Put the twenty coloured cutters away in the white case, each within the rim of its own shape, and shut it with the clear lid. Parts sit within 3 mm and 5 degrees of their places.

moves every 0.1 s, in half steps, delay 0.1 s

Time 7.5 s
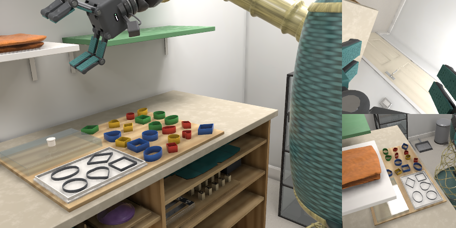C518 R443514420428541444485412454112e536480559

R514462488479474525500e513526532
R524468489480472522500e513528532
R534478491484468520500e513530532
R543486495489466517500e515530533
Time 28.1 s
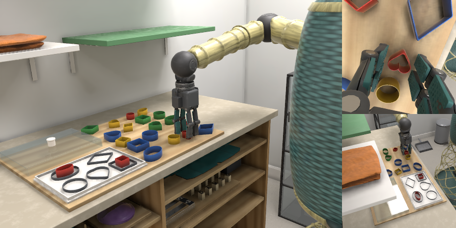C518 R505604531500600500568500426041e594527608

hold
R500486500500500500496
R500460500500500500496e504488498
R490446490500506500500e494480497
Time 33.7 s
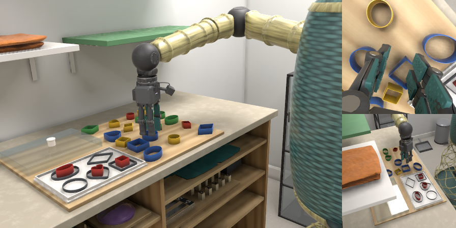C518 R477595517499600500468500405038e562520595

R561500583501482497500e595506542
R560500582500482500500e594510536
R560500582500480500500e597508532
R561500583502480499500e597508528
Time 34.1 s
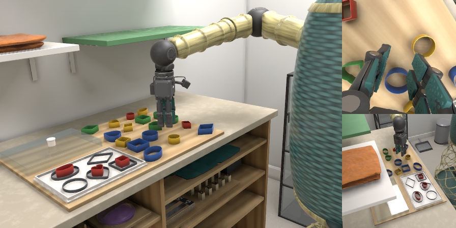C518 R490595535499600500482499402038e583521605

R561500583501480497500e594510522
R558500578499482498500e597510521
R546512564500486500500e572514511
R533522544502490499500e547514507
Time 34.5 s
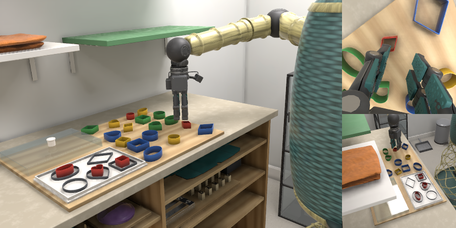C518 R502595552500600499496499400038e604523610

R515518519
hold
R499500498
hold
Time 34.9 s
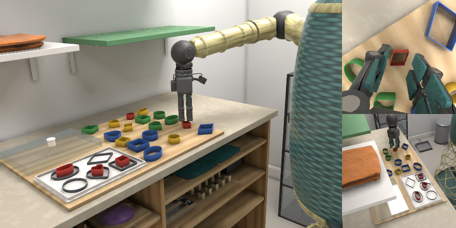C518 R505598556500600500499500400038e611525611

R500502500
R502514499
R502526499
R502528499
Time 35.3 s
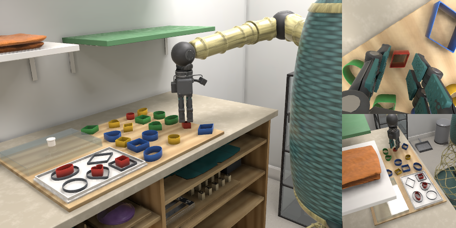C518 R506600556500600500499500400038e611526611

R502522499
R501512497
hold
hold
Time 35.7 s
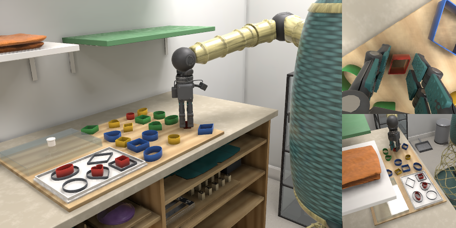C518 R506605556500600500499500400038e610527611

hold
hold
R500500500500500500485
hold
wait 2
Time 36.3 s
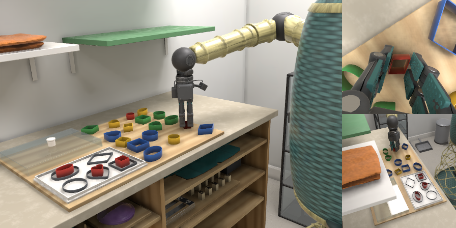C518 R506605556500600500499500400026e610527611

R499494498500500500496
R499472498e502496499
R496450497500498500500e502488499
R483450482500490500500
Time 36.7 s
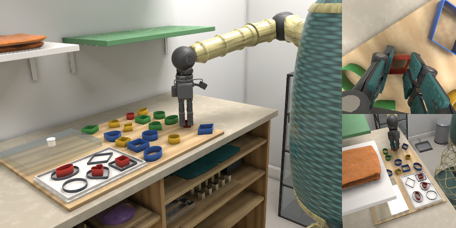C518 R506602556500600500499500400026e611527611

R461462462500478500500
R439482442500464500500e417486485
R426492429500456500500e398492480
R422500422500452500500e391494474
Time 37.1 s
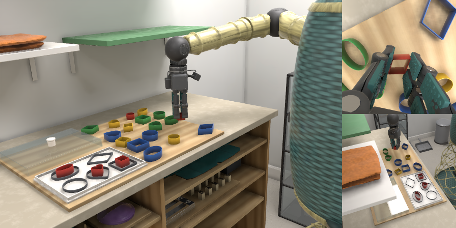C518 R498594549500600500515500401026e601522609

R419498421501452502500e390496468
R421500420499452503500e393494462
R422502422498452501500e400500461
R421500424498452501500e401500455
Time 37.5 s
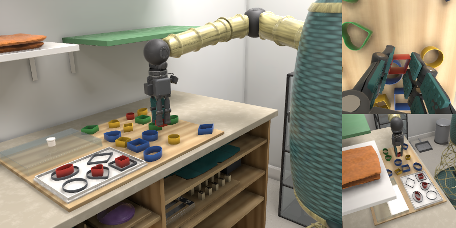C518 R479594530500600500552500415026e571521600

R420500423500452500500e401504451
R422500422501454502500e406506448
R422500422499454503500e412506445
R420500423499452503500e413504440
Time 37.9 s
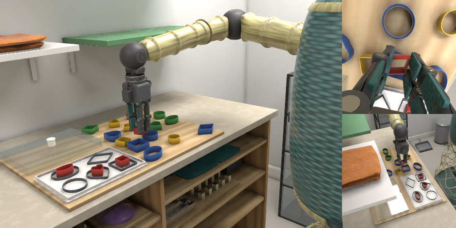C518 R464594516501600500576499435026e555522592

R420498423499452503500e416504436
R420500423501452502500e418504431
R424502425501454502500e425508431
R439506442498464501500e444512446
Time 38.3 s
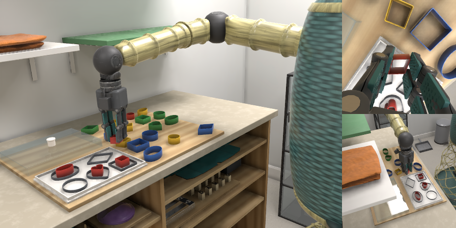C518 R447594499501600500594499467026e536523577

R460510460498474501500e461514462
R481508481499486503500
hold
hold
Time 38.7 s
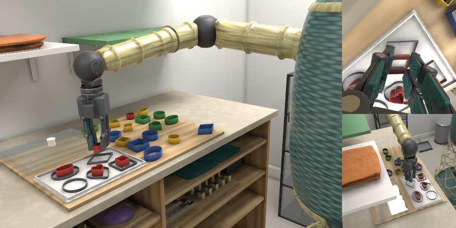C518 R437596489501600500599499487026e526525568

R501498502
hold
hold
R501510502
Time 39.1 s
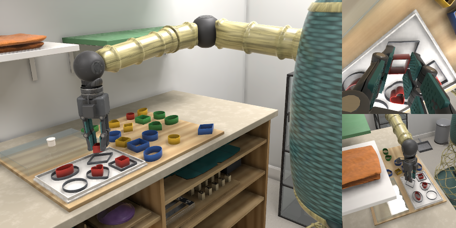C518 R437596489500600500599500487026e527525568

R501522502
R503528501500502500500
R503528501
R502522499e497518499
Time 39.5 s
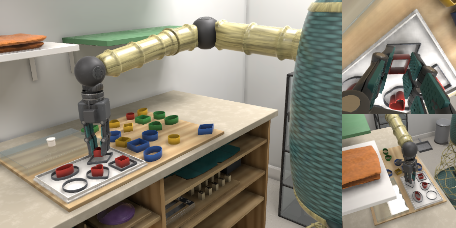C518 R437600490500600500599500486026e527526568

R500514500
hold
R500500500
hold
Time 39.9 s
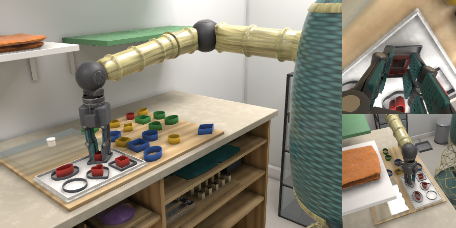C518 R437603490500600500599500486026e527529569

hold
R500500500500500500514
hold
hold
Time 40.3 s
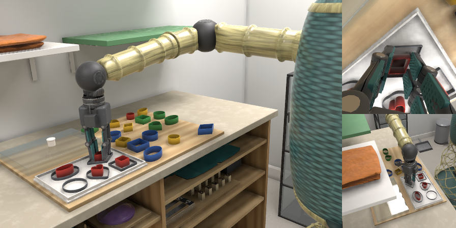C518 R437603490500600500599500486032e527529568

hold
R500496500
R500476500
R499458503500498500500
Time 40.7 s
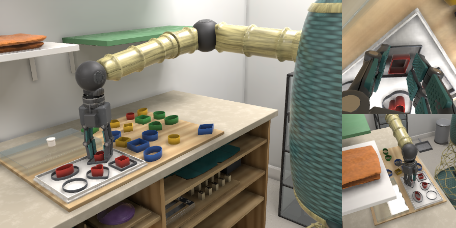C518 R437602490500600500599500486040e527529568

R502458521502492504500e517476516
R505474547506484508500e529488530
R508486578508474511500e548490547
R510492595510468515500e559488555
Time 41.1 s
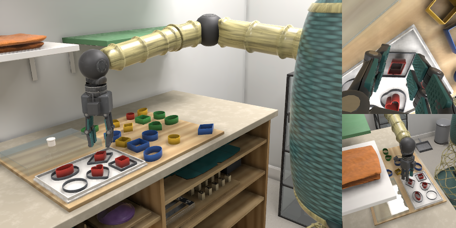C518 R438595497496600503600505494040e530524572

R511492601513466516500e564488556
R511494601515464515500e565490554
R509494602516466514500e565488549
R510494604519466515500e569492549
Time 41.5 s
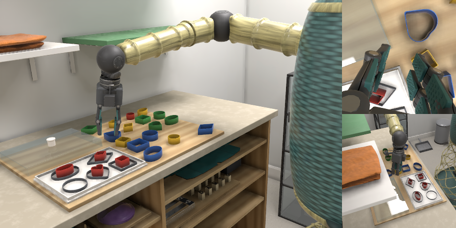C518 R440593518483598509597515521040e543522583

R511494601519466515500e570494546
R511494601520466512500e568498543
R511494601520468512500e568494538
R509496602522468511500e566496535
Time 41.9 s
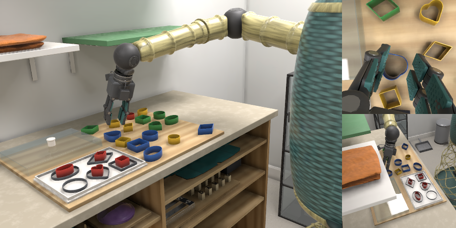C518 R442592541470594517586519547040e558521593

R509496602524468510500e568500534
R511498601524470510500e566500530
R511500601524470510500e568504529
R511498601525470509500e563506525
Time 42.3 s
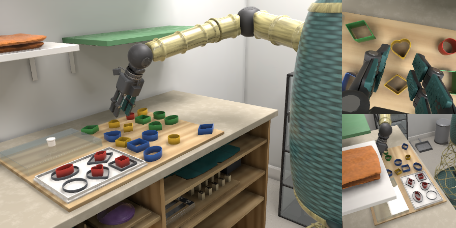C518 R445592563458587524571515569040e573520601

R511500601527470508500e565508524
R510502595527472508500e558506519
R509514577522480507500e544512515
R505524552516486505500
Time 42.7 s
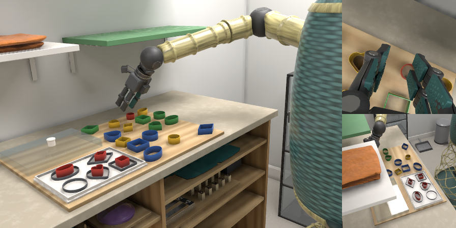C518 R447592584447579530554504584040e587521606

R503520526
R501508506503498501500
hold
hold
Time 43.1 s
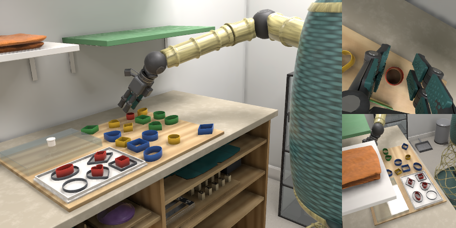C518 R447595589444577532550500587040e591524607

hold
hold
R499498498
R498498496
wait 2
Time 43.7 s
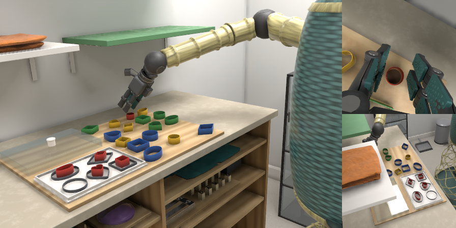C518 R447595589444577532550500587040e590523607

hold
R503512501
R503524501
R503528501
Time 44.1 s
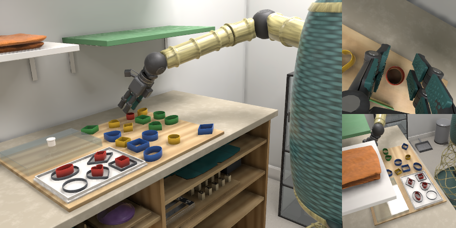C518 R448597589444577532550500587040e590524607

R500522500
R499512498
hold
hold
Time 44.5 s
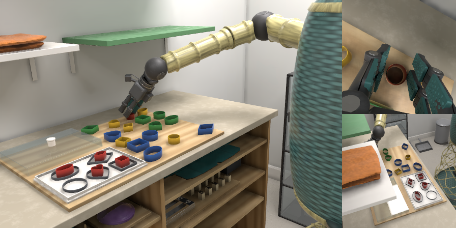C518 R448601589444577532550500587040e590525607

hold
R500498500500500500491
hold
hold
hold
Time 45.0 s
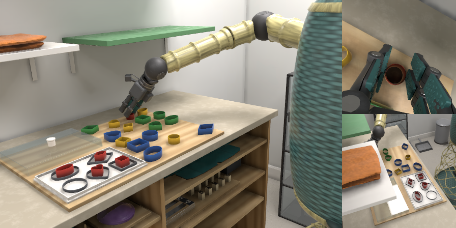C518 R448601590444577532550500587035e590525607

R499486498e503500501
R499460498500500500495e507490501
R499448485
R495452462
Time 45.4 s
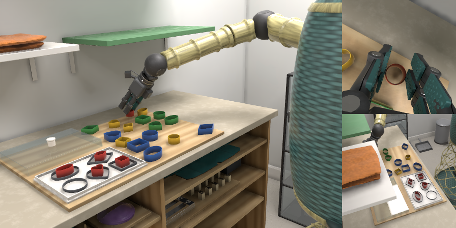C518 R448596589444577532550500587034e590524607

R490470435e472484490
R486488410e453492484
R485500395e445494482
R483500391e439496478
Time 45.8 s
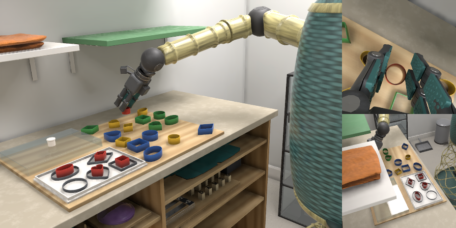C518 R445591574444577532550500587034e585521605

R484498390e434496474
R485500392e432494471
R485500395e430496467
R483500391500500500500e428492464
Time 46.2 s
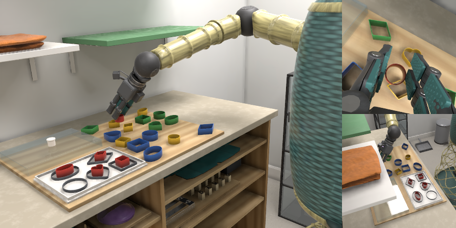C518 R442591551445577532550500587034e572519600

R484500390e426496460
R485500392e427496457
R485500392e423496450
R484500393e424498448
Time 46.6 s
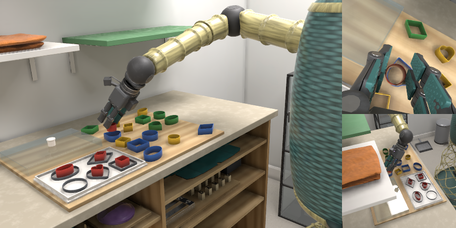C518 R439591527445577532550500586034e556518591

R484500393500500500500e424500443
R485500392e424502439
R485500392e428500437
R484500393e430500433
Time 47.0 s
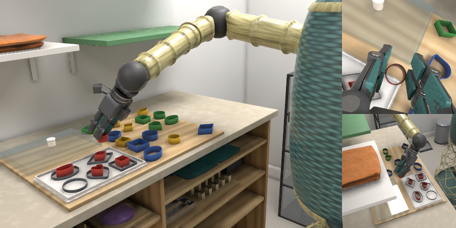C518 R435591504445577532550500586034e540518580

R484498393e433500429
R484498393e432504423
R484498393e436504423
R484500393e439504419
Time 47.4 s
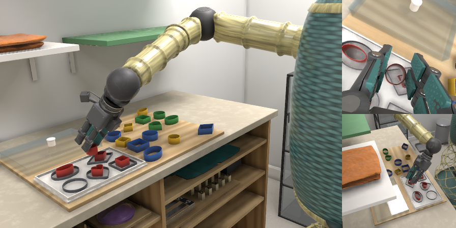C518 R431591481445577533551500586034e525518564

R485500392e441506416
R485500392501500502500e445506414
R487504405e453508421
R491510428e467514443
